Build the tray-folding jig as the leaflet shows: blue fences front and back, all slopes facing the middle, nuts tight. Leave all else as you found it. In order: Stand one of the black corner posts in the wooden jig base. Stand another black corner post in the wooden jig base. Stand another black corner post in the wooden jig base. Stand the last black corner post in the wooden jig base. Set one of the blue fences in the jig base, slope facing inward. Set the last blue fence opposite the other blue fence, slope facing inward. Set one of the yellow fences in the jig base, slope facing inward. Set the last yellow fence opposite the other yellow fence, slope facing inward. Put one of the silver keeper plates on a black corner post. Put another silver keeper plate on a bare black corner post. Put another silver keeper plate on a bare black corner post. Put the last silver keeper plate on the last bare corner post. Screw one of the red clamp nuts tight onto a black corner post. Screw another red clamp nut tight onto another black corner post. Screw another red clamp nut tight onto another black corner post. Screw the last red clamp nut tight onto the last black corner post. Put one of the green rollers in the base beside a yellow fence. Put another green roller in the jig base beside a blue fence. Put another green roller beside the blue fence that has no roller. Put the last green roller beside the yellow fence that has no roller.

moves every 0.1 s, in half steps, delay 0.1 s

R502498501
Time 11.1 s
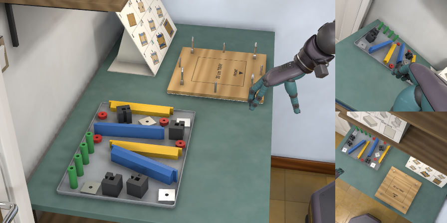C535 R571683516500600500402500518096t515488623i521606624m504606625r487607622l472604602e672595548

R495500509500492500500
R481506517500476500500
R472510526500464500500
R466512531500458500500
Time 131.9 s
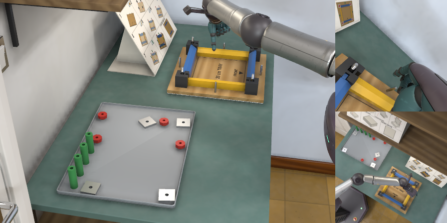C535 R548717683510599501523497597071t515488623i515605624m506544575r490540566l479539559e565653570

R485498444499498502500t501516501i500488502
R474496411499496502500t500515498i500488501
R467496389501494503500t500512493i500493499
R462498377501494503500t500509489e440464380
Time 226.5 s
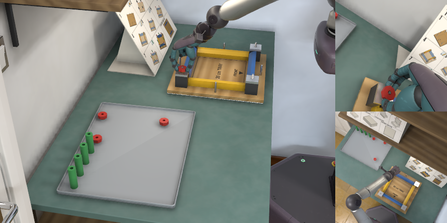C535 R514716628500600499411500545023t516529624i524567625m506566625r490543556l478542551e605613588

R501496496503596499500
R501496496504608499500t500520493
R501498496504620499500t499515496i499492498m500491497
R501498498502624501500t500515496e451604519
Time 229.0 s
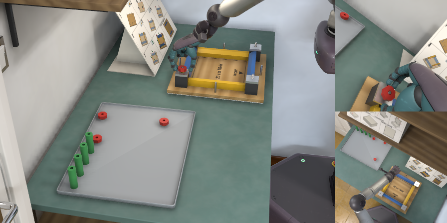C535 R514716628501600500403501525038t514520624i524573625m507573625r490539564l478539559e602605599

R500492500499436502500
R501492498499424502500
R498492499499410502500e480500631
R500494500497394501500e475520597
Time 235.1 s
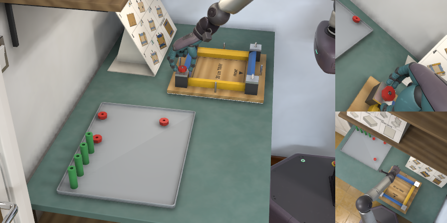C535 R514716628500600501401500516038t515520625i524574626m507574626r490541566l478539559e601602606

R502498501t500504500i500496500m500496500
R502498501500502500500t501511497i499495498m499495497r500500499l500500499
Rt503526490i498489495m499489494r500500497l500500497
Rt505539482i497481493m499482491
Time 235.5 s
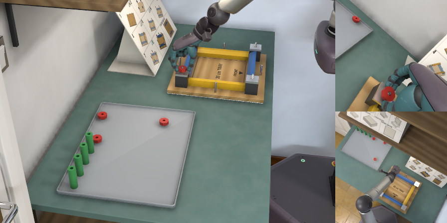C535 R514716628500600501401500516026t515526625i524567626m506568626r490541566l479539559e601602606

R501498503500506500500t505538482i498480493m499481492r500500497
R501498503500518500500t503535484r500500497l501501498
R501498503500532500500t502528489i498485495m500485494l501501498
R501498503500546500500t502527490i497486496m500486495r500500497l501501498
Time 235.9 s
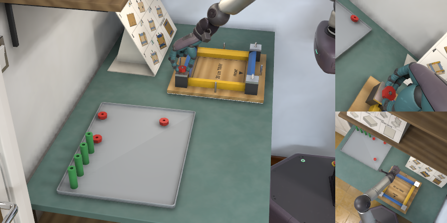C535 R514716628500600501402500520021t516529624i525566625m505566625r490541562l479540556e602604602

R503498503500552500500t504531487i497485495m500484493r500500497l500500498
R503496503499542502500t506535484i497483494m499481492l500500498
Rt509538482i497482493m499479490r500501497l500500498
Rt510537483i497483494l500501498
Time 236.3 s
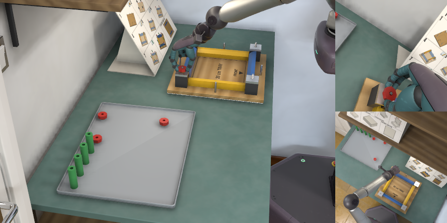C535 R514716627500600500410500544021t511530623i524564625m507568625r490541559l479540553e606618582

Rt511536483
Rm498479491r499501499l500501499
Rt512535484i496485494l500501499
R504498506501518498500
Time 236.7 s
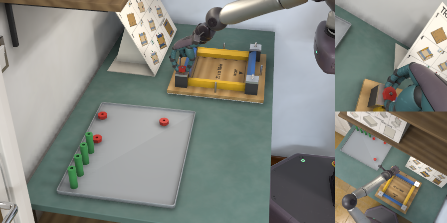C535 R514716627500600500412500548021t510530623i525563625m507568625r490542557l478541552e607620580

R504498506501548498500t511533485m499480491r500501499
R504498506502558501500
R506496506502546501500
Rt509534484
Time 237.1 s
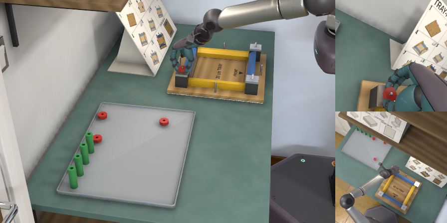C535 R513716627500600500422500563021t514530623i523564625m505568625r490543556l478542551e609631572

hold
hold
hold
R506498508500534500500e499554485
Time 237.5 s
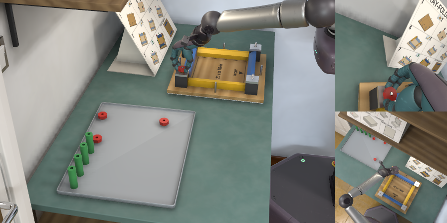C535 R513716627500600501428499570021t513530623i523564625m505568625r490543556l478542551e610636570

R506498506500560500500e494588481
R508498507500558500500e493582485
Rt510535484i498484494m500478490
R510498508501516498500
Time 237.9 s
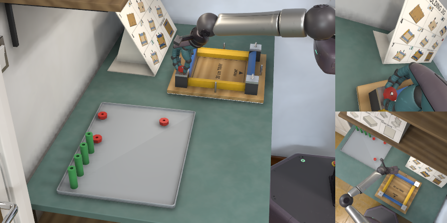C535 R513716627499600500442499582021t513530623i523564625m506569625r490543556l478542551e610646567

hold
hold
hold
R508498507498534499500t511534485
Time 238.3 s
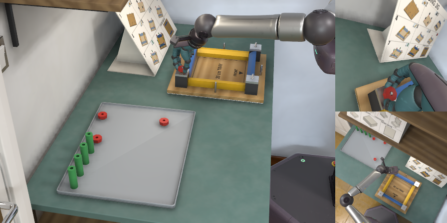C535 R513716627499600501450499587021t513531623i524564624m508569625r490543556l478542551e609648567

R508498507498560499500
R508498507501558498500
R510498508501536498500t513533485
hold
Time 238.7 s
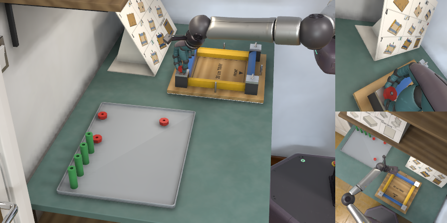C535 R513716627499600501470499596020t511531623i525563624m509570625r490543556l478542551e607653568

hold
Rt516532485i496486495
hold
Rt509517495i498493498m497487496
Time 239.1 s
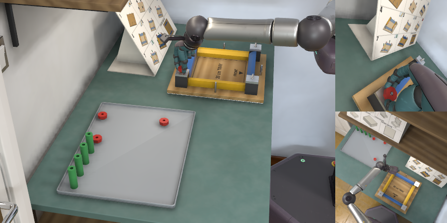C535 R513716627499600501475499597020t511531623i525563624m509570625r490543556l478542551e606654569

R510498508t499500500i500499500m500499500
Rt498498500i500502500m500502500
Rt499496500i500504500m501504500
Rt500490499i500508499m500508499r500499502l500499501
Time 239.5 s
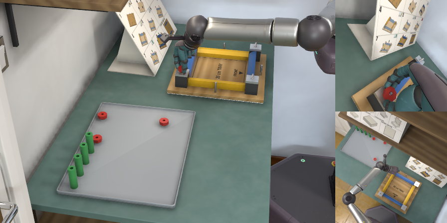C535 R513716627499600501476499597025t512528624i525565625m509571626r490543556l478542551e606654569

Rt502489500i499508499m498506499r500497503l501497503
Rt503493501i498507500m498500500r500498506l500499504
Rt503498501i499502501m498497500r500499504l500499503
Rr500500503l501499506
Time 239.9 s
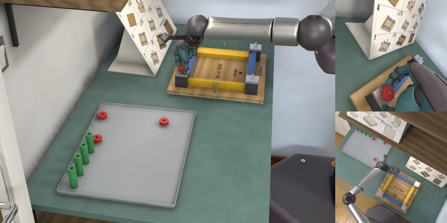C535 R514716628500600501477499597043t513518624i525575624m508577625r490540559l478540553e605654569

R502498501t501501500m499499500r500500502
R502484501r500500502
R501460498498498499500r500500502
R497448484500490500500r500500502e510478495
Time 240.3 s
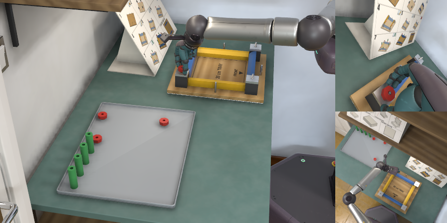C535 R514715627500600501477499597041t514519624i524574625m506575625r490540563l479539559e605653569

R491454459500476500500r500500502e521478488
R484470437500464500500r500500502e527484484
R481484426499458502500
R480492423499456502500
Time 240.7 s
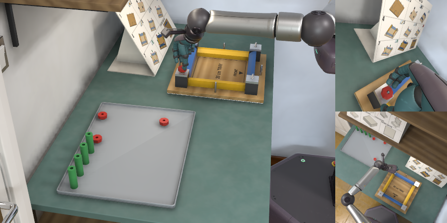C535 R512708622500600501467499594040t514519624i524574625m506575625r490540565l479539559e608649568

R480498423500454500500
R478498423500454500500
R478498423498454499500
R478498423497454501500e515484494
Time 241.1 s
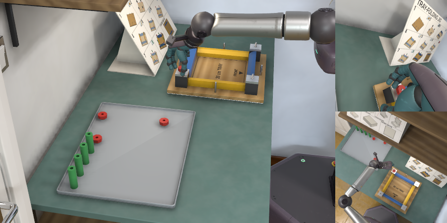C535 R508708609500600501443499582040t514519624i524574625m506575625r490540566l479539559e612646566

R480498423497456501500
R480498423499456502500
R479498421500456500500
R478498423500454500500
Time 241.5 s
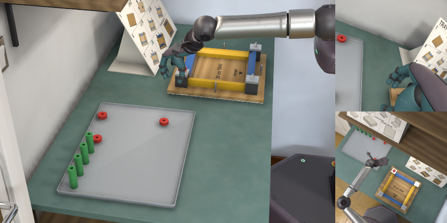C535 R504708595500600500424500565040t514519624i524574625m506575625r490540566l479539559e614643565

R480498423500454500500
R479504425499454502500e491488507
R480514423499456502500e487496508
R481542432497460501500e483514507
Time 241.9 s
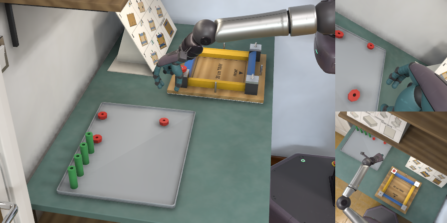C535 R501708584500600501411500545040t514519624i524574625m506575625r490540566l479539559e614640566

R484574448498470499500e478530507
R492594470500480500500e478546503
R497592484e483548500
R502568494e490538499
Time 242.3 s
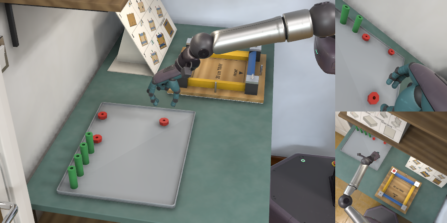C535 R497718572500600501403500523040t514519624i524574625m506575625r490540566l479539559e611643567

R503538499497498501500e494522500
hold
hold
hold
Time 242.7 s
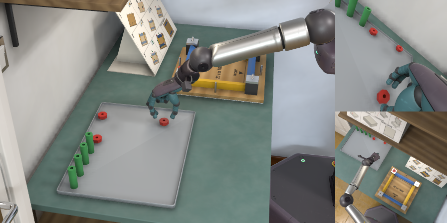C535 R497727571500600500402500521040t514519624i524574625m506575625r490540566l479539559e609648567

hold
R503508503
R503518503
R503528503
